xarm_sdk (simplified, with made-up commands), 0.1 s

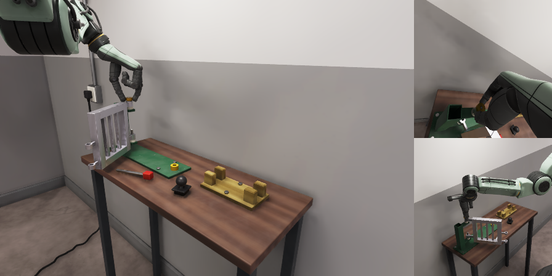R 549 439 913, 0 0 -100, 80 -60 0, 8, tips 19 37 149, 21 74 150, 8 54 76, -13 52 68. Camera 58 -261 1043, 76 57 -31, 61 -79 2
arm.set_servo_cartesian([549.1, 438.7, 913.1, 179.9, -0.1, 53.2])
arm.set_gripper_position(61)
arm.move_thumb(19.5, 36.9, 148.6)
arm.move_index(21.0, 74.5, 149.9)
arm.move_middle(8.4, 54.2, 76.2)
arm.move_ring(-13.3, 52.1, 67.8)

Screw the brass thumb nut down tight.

arm.set_servo_cartesian([549.5, 438.1, 913.8, 179.8, -0.2, 53.2])
arm.set_gripper_position(82)
arm.move_thumb(19.5, 34.6, 148.0)
arm.move_index(20.9, 76.9, 150.1)
arm.move_middle(8.3, 53.8, 76.3)
arm.move_ring(-13.3, 52.2, 67.8)
